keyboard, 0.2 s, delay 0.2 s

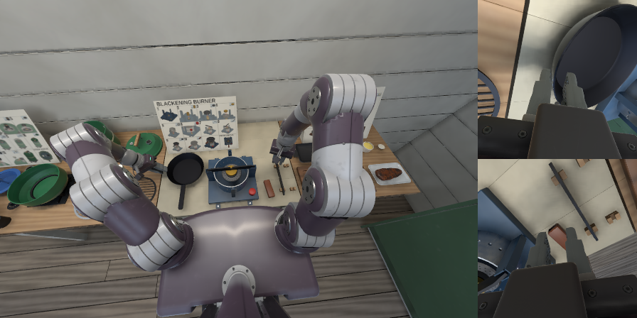R 184 651 384, 0 100 0, 95 0 -31, 24. L -395 740 379, 46 88 11, 85 -47 22, 19. Base. Camera 805, 0 86 52, 100 0 0

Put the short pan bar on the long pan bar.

R> d11 f25 w2 q8
